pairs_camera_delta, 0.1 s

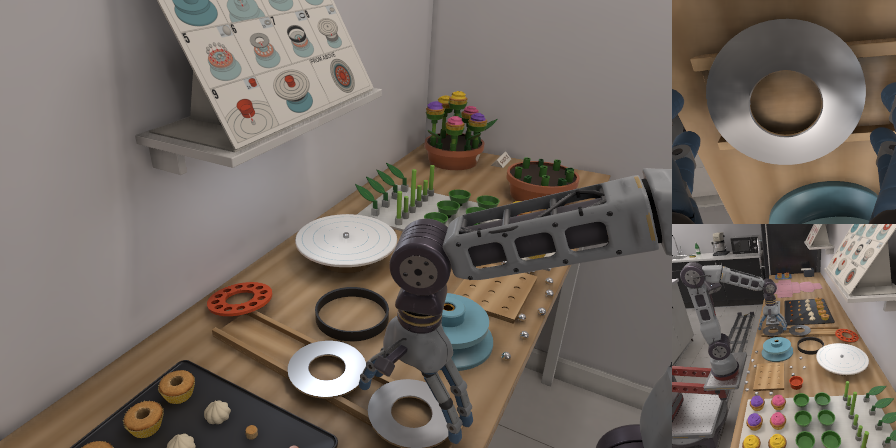R 116 263 792, 2 88 47, -76 -29 58, 126, tips 18 -79 143, 18 77 145, -18 77 145, -18 -77 145. Camera 652, -2 -88 -47

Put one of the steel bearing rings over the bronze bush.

position x=-2 y=+15 z=+9 rotation rx=+0.4 ry=+0.0 rz=+0.0 thumb thumb_x=+0 thumb_y=-2 thumb_z=+0 index index_x=+0 index_y=+3 index_z=-1 middle middle_x=+0 middle_y=+3 middle_z=-1 ring ring_x=+0 ring_y=-3 ring_z=-2
